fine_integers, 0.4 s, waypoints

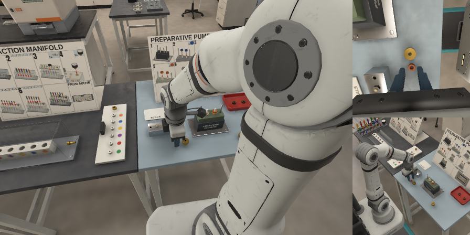R 370 90 886, 0 -1 -100, -100 -4 0, 27. Camera 2 139 1423, 67 -9 -74, -14 -99 0
36952,8976,88630,22588,-21779,154,2679

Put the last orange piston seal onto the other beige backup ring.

36876,8985,86512,22589,-21775,152,2679
